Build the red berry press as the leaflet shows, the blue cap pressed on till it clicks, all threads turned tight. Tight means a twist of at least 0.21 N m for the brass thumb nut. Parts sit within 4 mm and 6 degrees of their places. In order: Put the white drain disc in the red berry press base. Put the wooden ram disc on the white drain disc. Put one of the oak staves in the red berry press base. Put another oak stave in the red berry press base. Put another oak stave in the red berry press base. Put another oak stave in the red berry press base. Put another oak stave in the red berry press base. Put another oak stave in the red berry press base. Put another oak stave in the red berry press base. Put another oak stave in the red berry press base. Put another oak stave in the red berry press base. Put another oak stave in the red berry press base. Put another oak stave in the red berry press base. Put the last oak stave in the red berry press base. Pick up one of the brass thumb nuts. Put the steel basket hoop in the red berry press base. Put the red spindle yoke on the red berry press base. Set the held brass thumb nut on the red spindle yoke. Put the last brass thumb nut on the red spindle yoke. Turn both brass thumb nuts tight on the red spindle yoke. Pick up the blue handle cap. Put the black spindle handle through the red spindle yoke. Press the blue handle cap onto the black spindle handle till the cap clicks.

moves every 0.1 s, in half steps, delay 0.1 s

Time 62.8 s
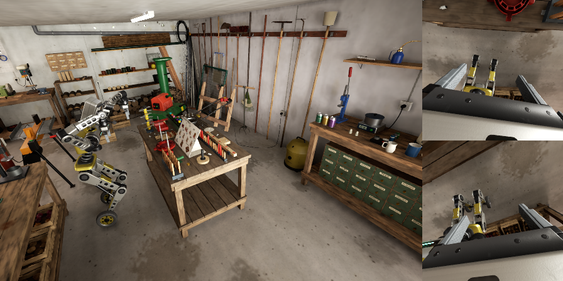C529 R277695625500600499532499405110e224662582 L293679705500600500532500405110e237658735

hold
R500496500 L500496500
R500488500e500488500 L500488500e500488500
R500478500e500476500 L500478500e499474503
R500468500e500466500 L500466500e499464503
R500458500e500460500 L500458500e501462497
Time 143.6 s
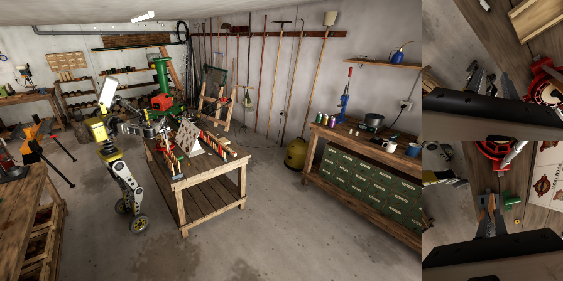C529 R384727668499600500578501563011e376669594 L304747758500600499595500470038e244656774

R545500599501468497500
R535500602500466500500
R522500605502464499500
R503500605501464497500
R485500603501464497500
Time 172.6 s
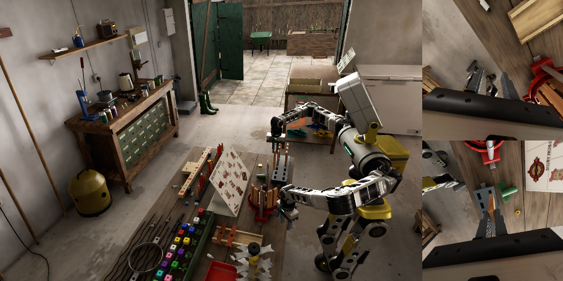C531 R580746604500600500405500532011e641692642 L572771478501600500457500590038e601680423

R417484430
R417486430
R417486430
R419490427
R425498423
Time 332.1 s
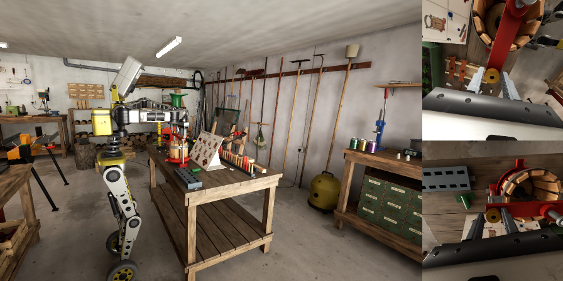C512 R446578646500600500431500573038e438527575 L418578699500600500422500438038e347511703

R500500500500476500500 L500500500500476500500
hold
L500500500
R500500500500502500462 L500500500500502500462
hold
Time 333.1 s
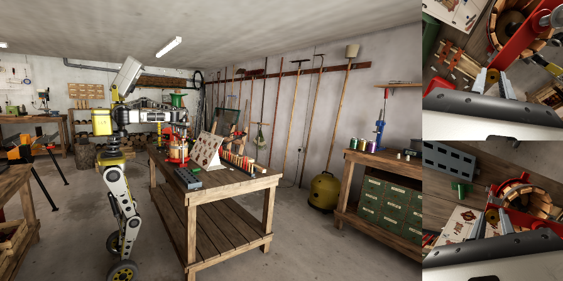C512 R446578646499600500421499561029e438526575 L418578699500600500432500427027e347511703

R503500497499604498500 L497500499500602500500
R503500497500608500500 L497500499500608500500e501504502
R503500497500610500500 L498500501500610500500
R503500497500610500500 L500500500500608500500
R503500497500608500500 L500500500500608500500
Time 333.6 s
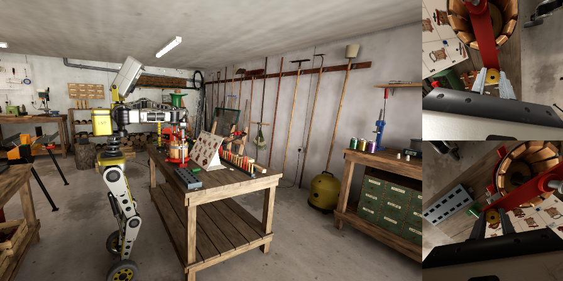C512 R446578646500600500495500600029e439527574 L418578699500600500400500504027e346512703

R503500497500608500500e500498500 L500500500500608500500e500502500
R503500497500610500500 L500500500500608500500
R503500497500610500500 L500500500500606500500
R503500497500610500500 L500500500500606500500
R503500497500608500500e501496502 L500500500500608500500
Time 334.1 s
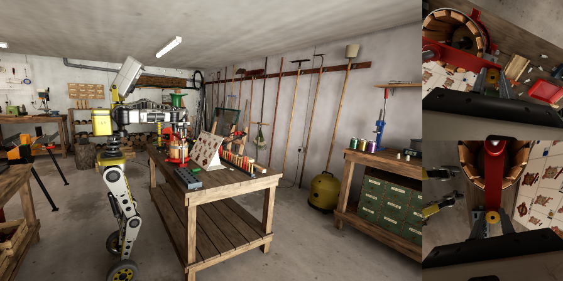C512 R446579646500600500580500559029e438528575 L418578699500600500448500586027e346514704

R503500497500608500500 L499500498500608500500
R503500497500610500500 L499500498500606500500
R503500497501610502500 L499500498500606500500e500500500
R503500497501610502500 L499500498500608500500
R503500497500610500500 L499500498500608500500
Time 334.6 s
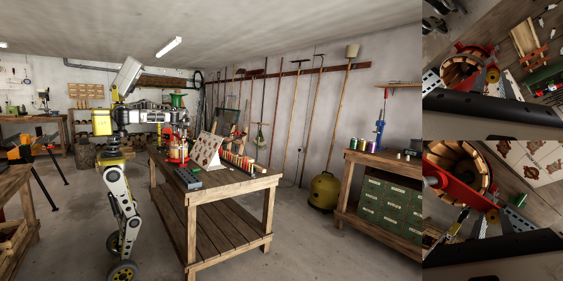C512 R446579646500600500594500466029e438528575 L418578699500600500543500590027e346515704

R503500497500610500500e501498497 L499500498500608500500
R503500497500608500500 L499500498500608500500
R503500497500608500500 L499500498500606500500e500498500
R503500497500610500500 L499500498500606500500
R503500497502610499500 L499500498500608500500
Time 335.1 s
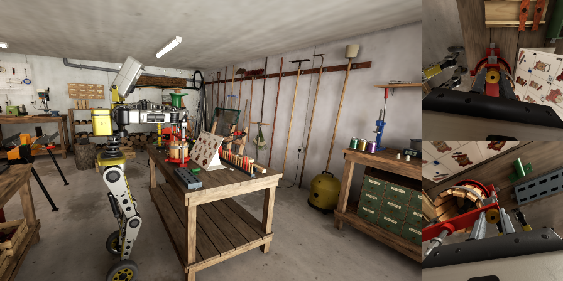C512 R446579646500600499514499401029e438529575 L418578699500600500600500505027e346516704

R503500497502608499500 L499500498500608500500
R503500497501608502500 L499500498500606500500
R503500497500610500500e501498497 L499500498500606500500
R503500497500610500500 L499500498500608500500
R503500497500610500500 L499500498500608500500e500498500
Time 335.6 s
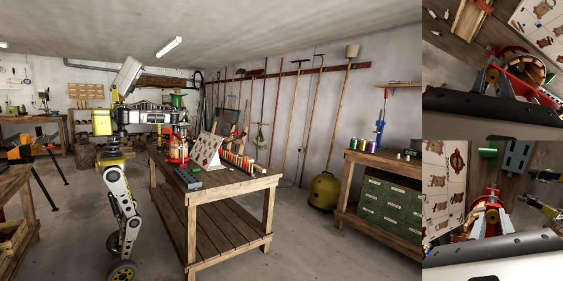C512 R446579646499600500425499433029e438530575 L418578699500600500559500419027e346518704

R503500497500602500500 L499500498500600500500
R503500497500566500500 L497500499500564500500
hold
L497500499500504500500
hold
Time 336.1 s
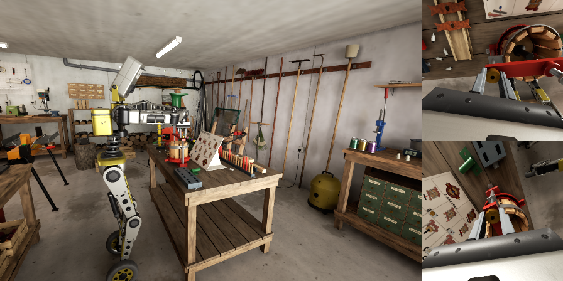C512 R446579646499600500403500476029e438531575 L418578699500600500515500401027e346518704

R503500497500502500510 L497500499500500500511
hold
hold
hold
R501500502500492500500 L503500501500492500500
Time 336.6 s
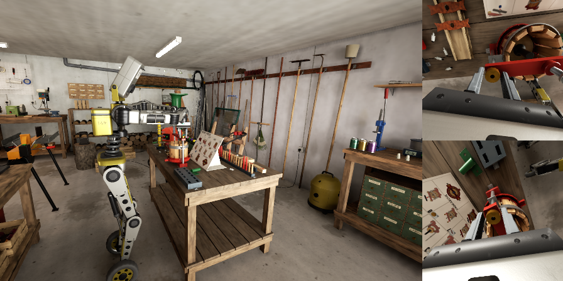C512 R446579646500600500403500476039e438531575 L417578699500600500515500401038e346518704

R500500500499456498500 L502500499500456500500
R500500500499418498500 L500500500500416500500
R500500500500398500500 L500500500500398500500
R500500500500394500500e500492500 L500500500500394500500e499492498
R498500501500394500500 L500500500500392500500
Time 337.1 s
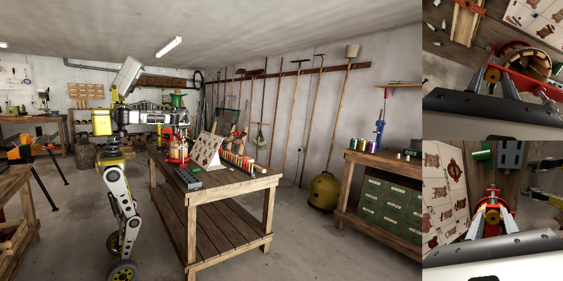C512 R446579646500600500441500419039e438530575 L418579699500600500575500434038e346517704

R500498500500394500500 L500500500500392500500
R500500500500392500500 L500500500500394500500
R500500500500392500500 L500500500500394500500
R500500500500394500500e500492500 L500500500500394500500e497492499
R500500500499394498500 L500500500500394500500
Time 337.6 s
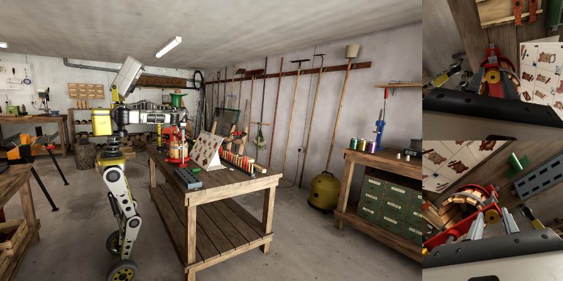C512 R446579646500600500525500403039e438530575 L418579699500600500599500516038e346517704

R500500500499394498500 L500500500500394500500
R500500500500394500500 L500500500500392500500
R500500500498394501500e499494503 L500500500500392500500
R500500500500394500500 L500500500502394499500
R500500500500392500500 L500500500502394499500
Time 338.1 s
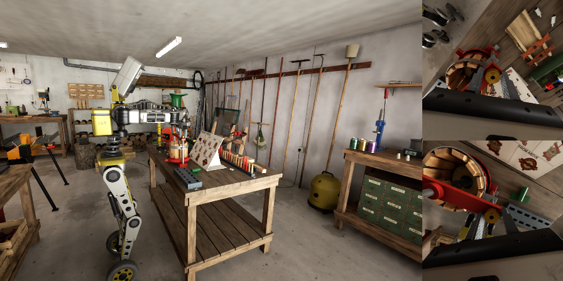C512 R446579646500600500594500466039e438528575 L418578699500600500541500591038e346516704

R500500500500392500500 L500500500500394500500e499490498
R500500500499394498500 L500500500500394500500
R500500500499394498500e500494500 L500500500500392500500
R500500500500394500500 L500500500500392500500
R501500502500394500500 L500500500500394500500
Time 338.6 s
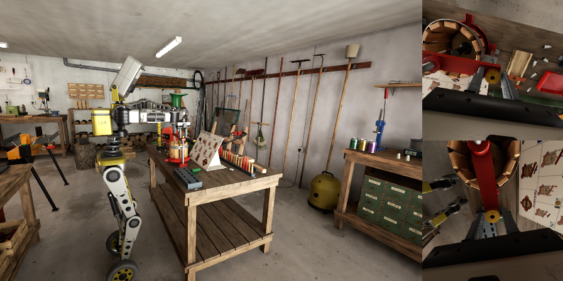C512 R446579646500600500574500567039e438528575 L418578699500600500439500579038e346513704

R500502500500394500500e501494497 L500500500500394500500
R500500500500392500500 L500498500500394500500
R502498499500392500500 L499500498500394500500
R500500500500394500500 L499500498500394500500
R500500500499394498500 L500500500500392500500e503490497
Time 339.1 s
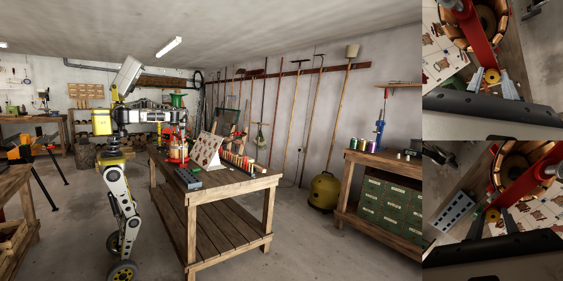C512 R446579646500600500495500600039e439527575 L418579699500600500400500503038e346513703

R500500500499394498500 L500500500500392500500
R500500500500392500500e501492502 L500500500500394500500
R500500500500400500500 L500500500500402500500
R500500500500438500500 L500500500500436500500
R500500500500476500500
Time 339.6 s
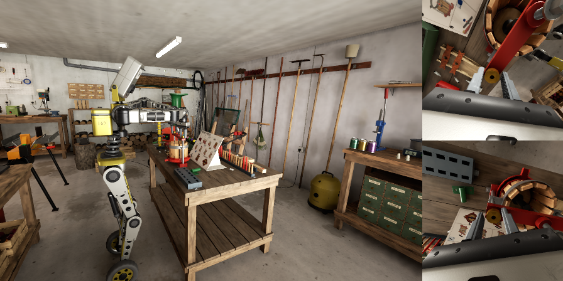C512 R446579646500600500417500556039e439526575 L418578699500600500437500422038e347511703

L500500500
hold
R500500500500502500461 L500500500500500500462
hold
hold
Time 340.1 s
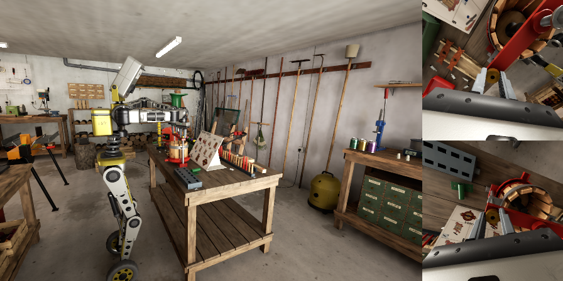C512 R446579646500600500415500552029e438526575 L418578699500600500441500419027e347511703

hold
R504500499500508500500 L499500498500508500500
R504500499500544500500 L499500498501544502500
R504500499500584500500 L499500498501584502500
R504500499500604500500 L499500498500604500500
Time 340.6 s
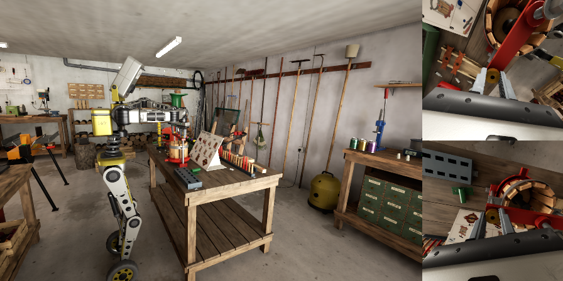C512 R446579646500600500434500575029e438527575 L418578699500600500419500441027e347512703

R504500499500608500500e502496499 L499500498500608500500e498500501
R504500499500608500500 L499500498501608502500
R503500497500608500500 L499500498501608502500
R503500497500610500500 L499500498500608500500
R503500497500610500500 L499500498500608500500
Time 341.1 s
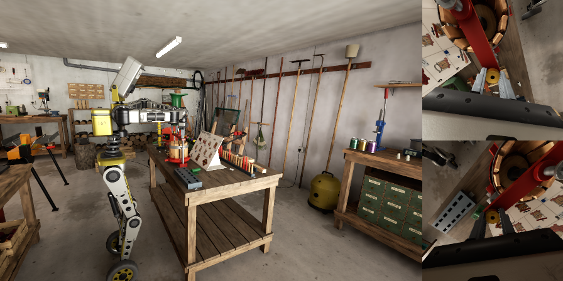C512 R446579646500600500525500597029e438527575 L418579699501600500406501534027e346513703

R503500497500608500500e501498502 L499500498501608502500
R503500497500608500500 L499500498500608500500
R503500497500610500500 L499500498500606500500
R503500497500610500500 L499500498500606500500
R503500497500608500500e501500497 L499500498500608500500e500500500
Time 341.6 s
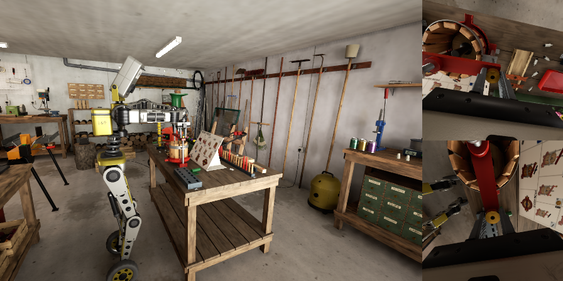C512 R446579646500600500594500533029e438528575 L418579699500600500476500597027e346515704

R503500497500608500500 L499500498500608500500
R503500497500610500500 L499500498500606500500
R503500497500610500500 L499500498500606500500
R503500497500610500500e501498497 L499500498500606500500
R503500497500608500500 L499500498500608500500e498502501
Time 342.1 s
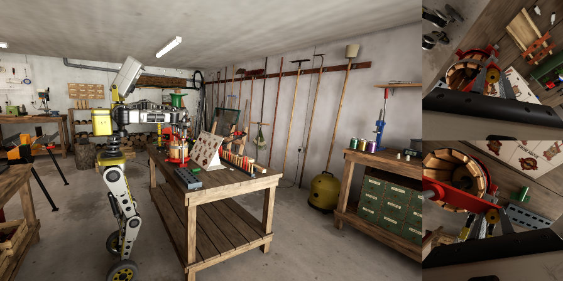C512 R446579646500600500580500440029e438528575 L418579699500600500567500574027e346516704

R503500497500608500500 L499500498500608500500
R503500497502610499500 L499500498500606500500
R503500497502610499500 L499500498500606500500
R503500497500608500500 L499500498500606500500e500500500
R501500497500608500500 L499500498500608500500
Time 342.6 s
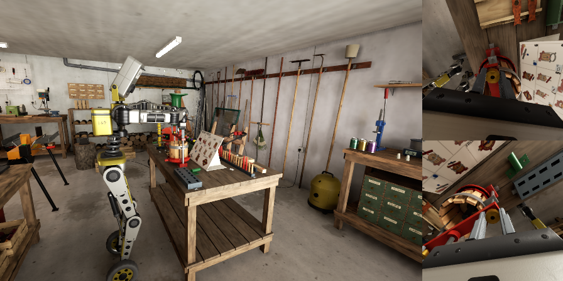C512 R446579646500600499494499400029e438529575 L418579699500600500599500485027e346517704

R501500497502610499500 L499500498500608500500
R501500497502610499500e503500497 L499500498500606500500
R503500497502608499500 L499500498500606500500
R503500497502608499500 L499500498500606500500
R504500499500602500500 L499500498500600500500e500498500
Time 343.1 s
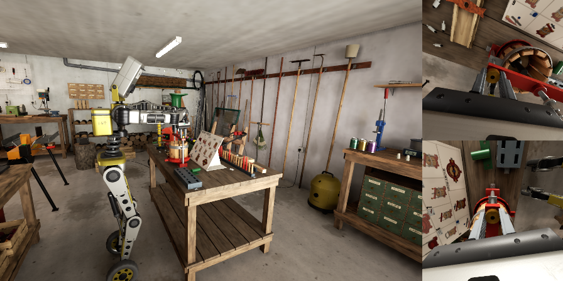C512 R446579646500600500419500441029e438530575 L418579699500600500551500414027e346518704

R504500499500566500500 L499500498500564500500
L499500498500524500500
hold
hold
R504500499500502500510 L499500498500500500511
hold
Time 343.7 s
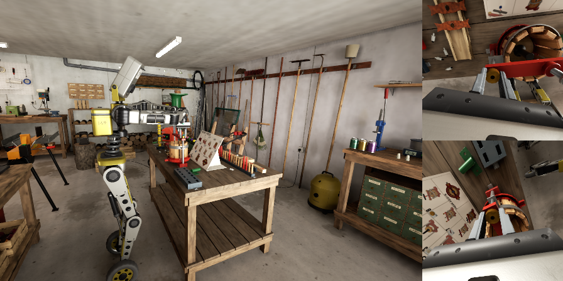C512 R446579646500600500403500475029e438531575 L418579699500600500515500401027e346518704

hold
hold
R498500501500478500500 L501500502500476500500
R499500498500436500500 L501500502500434500500
R499500498500404500500e502492495 L500500500500404500500
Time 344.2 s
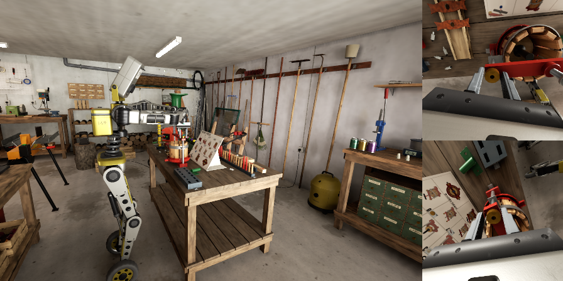C512 R446579646500600500407500464039e438531575 L418579699500600500527500404038e346518704

R500500500500394500500 L500500500500394500500
R500498500500394500500 L500500500500394500500
R500500500500394500500 L500500500500394500500
R500500500500394500500 L500500500500394500500e497490499
R500500500500392500500e501492502 L500500500500392500500
